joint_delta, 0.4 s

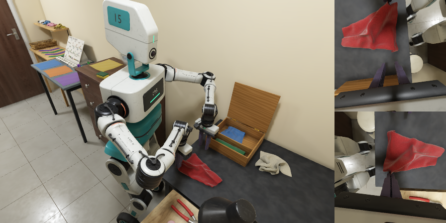R joints 80 29 -99 123 75 -84 28, 315 -77 67, -1 -1 -100, 92 -39 0, 2. L joints 77 34 -92 110 77 -85 -31, 399 114 69, 0 0 -100, -95 30 0, 34. Torso joints 374. Base. Camera 543 -704 883, -35 74 -58, 91 42 0

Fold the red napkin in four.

R546475554480577459478498 L506519505508508496487500 B500500500
